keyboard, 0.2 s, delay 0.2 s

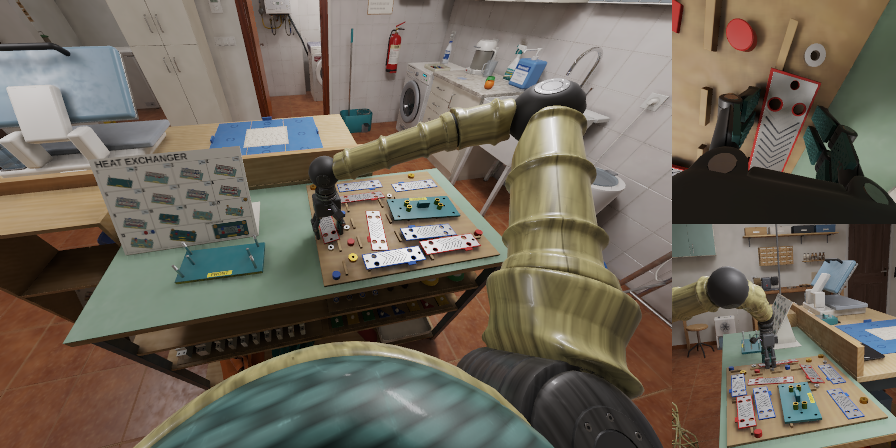R -27 572 533, 2 100 0, -97 2 -25, 69. Base. Head -19 46. Camera 597, 0 71 70, 100 0 0

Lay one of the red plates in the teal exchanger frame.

> x23
